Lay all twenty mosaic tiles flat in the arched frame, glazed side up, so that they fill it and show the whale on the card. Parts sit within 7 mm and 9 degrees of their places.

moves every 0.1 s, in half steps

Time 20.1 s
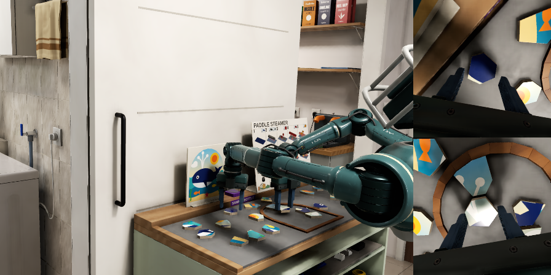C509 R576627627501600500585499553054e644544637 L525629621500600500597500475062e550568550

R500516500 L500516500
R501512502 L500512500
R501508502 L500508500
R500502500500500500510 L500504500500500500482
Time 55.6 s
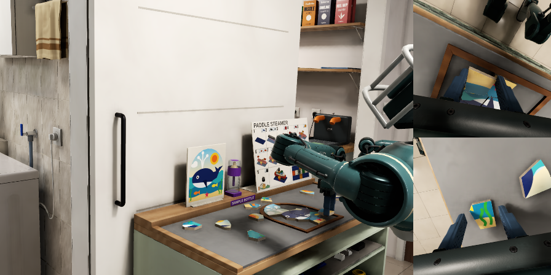C509 R666625669501600500429500570057e732570636 L614626611500600500445500416049e561559558

R501514497 L505514502
R501518497 L504516500
R502518499 L500514500
R500516500 L497508499
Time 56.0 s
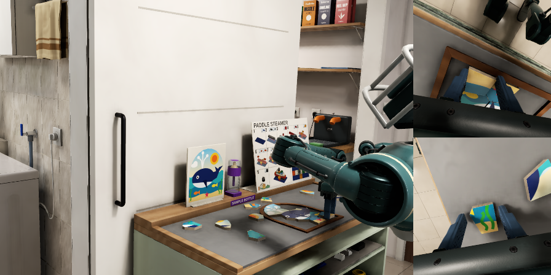C509 R666629669501600500429500570057e733571636 L614629611500600500445500416049e562560559

R500512500 L495504498
R500508500 L496504497
R500504500498500501482 L499506498500500500510
L500504500500500500505
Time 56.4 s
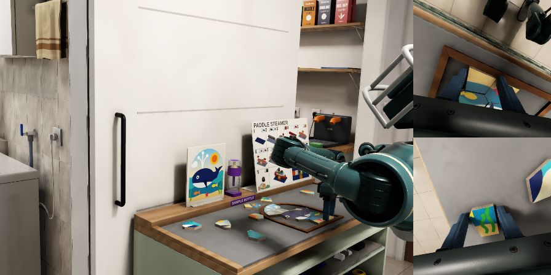C509 R666631669501600500429500570051e733571636 L614630610500600500445500416054e561561559

hold
hold
R500498500
R500488500 L500492500
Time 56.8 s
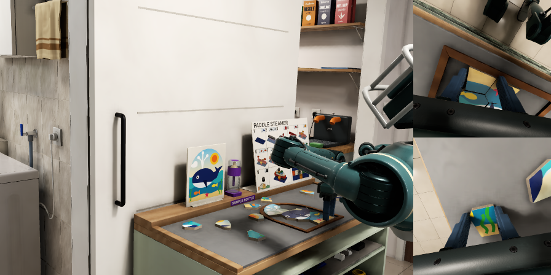C509 R666630669500600500429501570044e733571636 L614630610500600500445500416054e561561559

R497478499502502499500 L499482498500500500507
R489470492500510500500 L488472491
R479466482500520500500 L472468483500502500500
R460470465500534500500 L451472470500506500500
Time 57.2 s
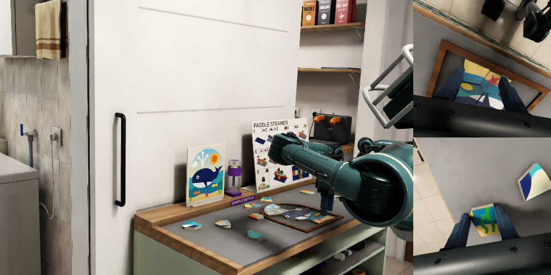C509 R663624667500600500436500577044e732570637 L610624608500600500444500417061e559558556

R443476451500548500500 L433480457500510500500
R432486439498562501500e457472526 L415490446500510500500
R424494433498570501500 L404498439500512500500
R420498430500574500500 L400500436498512501500
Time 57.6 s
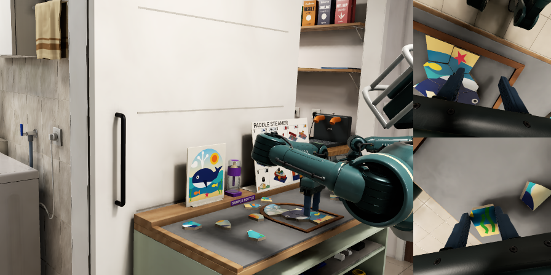C509 R648621654501600500477500597044e723564643 L592622596500600501438501422061e545556542

R420502430498574501500 L400500436498512501500
R419502433498574501500 L403502437498512501500
R420500430498574501500e412466526 L401502438500512500500e453500403
R420500430500574500500e407468522 L401502438500512500500
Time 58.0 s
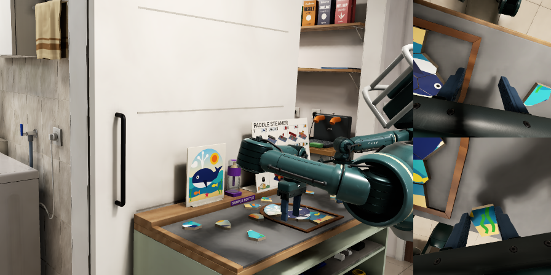C509 R630621639501600500530500595044e705558649 L571623583501600501431501428061e532557522

R424504433498572501500e405470514 L403500437498512501500
R430510440498564501500 L402502435498512501500
R443512451501554502500 L404504439498512501500
R460514465500538500500 L415510446498510501500
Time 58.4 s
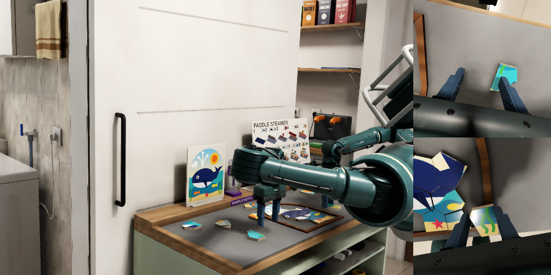C509 R618623628501600500565499576044e686553652 L553623571501600500425501433061e527559501

R477512479498524501500 L429514455498508501500
R489506492498512501500 L450514468500506500500
R497502499 L470512480
hold
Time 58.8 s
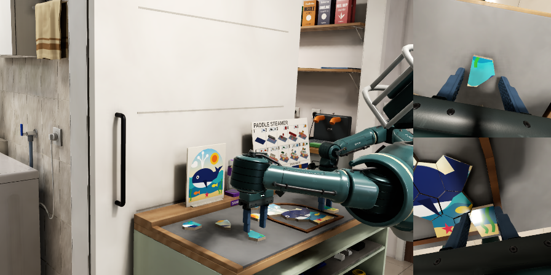C509 R614625626501600500573500568044e682553652 L542626564501600500423501437061e526562491

L497502499
hold
hold
R501506502 L498508501
R504514503 L499514503500502500500
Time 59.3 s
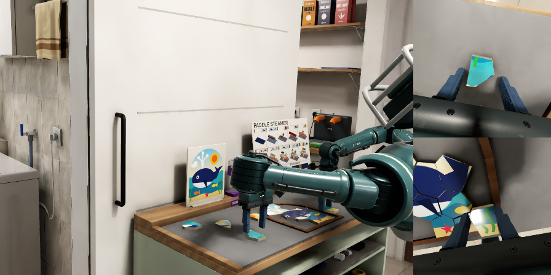C509 R614625626500600500573500569044e682553652 L541627564500600500423501437061e526562491

R504516503 L499518503
R500514500 L500518500
R497508499 L500516500
R496504497 L500512500
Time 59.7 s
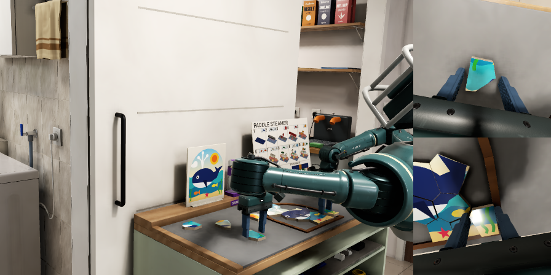C509 R615628626501600500573500569044e682555652 L541630564501600500422501437061e526564491

R497504499 L500506500
R497504499500500500510 L500504500500500500483
R500504500500500500505
R500502500
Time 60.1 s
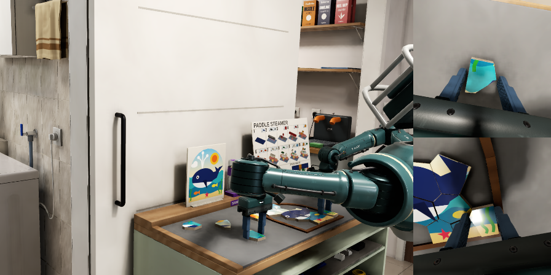C509 R614629626501600500573500569044e681555652 L541632564501600500422501437051e526564491

hold
hold
hold
R500498500 L500498500
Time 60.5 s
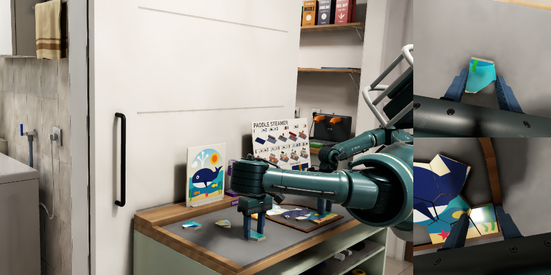C509 R614629626501600500573500569049e681555652 L541632564501600500422501437048e526564491

R500490500 L500488500e501488497
R501482502500498500515 L503478501
R507472512 L510470510
R512468530500496500500 L524468523500498500500
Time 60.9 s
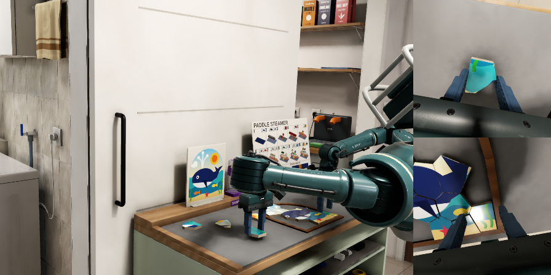C509 R614627626501600500572500569057e683554652 L541629564501600500422501437048e526562492

R521474555500494500500 L543470545
R531482572502490499500 L560476563500498500500
R539490590502488499500e560508496 L576486579500498500500
R544496604500486500500e561510494 L585494588500496500500
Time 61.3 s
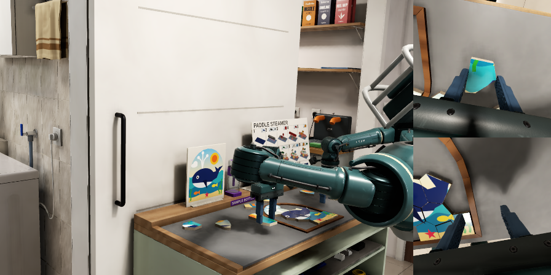C509 R620621639501600500568499573064e693555651 L551623575500600500423500436048e528559507

R546502607500486500500e558514493 L587500591
R547502609503486501500e546514493 L588500593
R546502607502486499500 L587500591502498499500
R545504605502486499500 L589500590502496499500e559498602
